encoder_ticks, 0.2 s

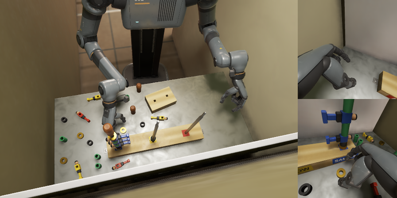R joints -7 26 -25 116 -2 -65 78, 517 -200 56, 18 39 -90, 81 -57 -9, 36, tips 17 10 124, 27 82 125, 6 44 75, -13 40 67. L joints -18 22 1 132 10 -71 73, 482 337 151, 38 -43 -82, -63 -77 11, 32, tips 17 -13 123, 27 -80 125, 6 -44 75, -13 -40 66. Torso joints 616. Camera 770 -117 949, -40 8 -91, 10 99 4
1973,2344,1768,3364,2028,1309,2939,36,17,10,124,27,82,125,6,44,75,-13,40,67,1846,2294,2064,3547,2157,1240,2883,32,17,-13,123,27,-80,125,6,-44,75,-13,-40,66,616

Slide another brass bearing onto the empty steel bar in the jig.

1980,2351,1760,3356,2024,1299,2946,36,17,10,124,27,82,125,6,43,75,-13,40,67,1846,2295,2065,3548,2158,1239,2883,32,17,-13,123,26,-80,125,6,-44,75,-13,-40,66,615
